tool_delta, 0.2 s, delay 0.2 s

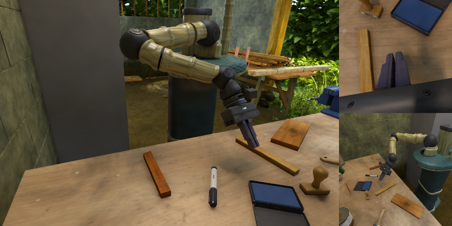R 255 312 505, 35 75 -56, -85 -1 -53, 3. Camera 386, 1 39 92, 100 -1 0

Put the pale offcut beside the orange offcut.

R499434509499500501558
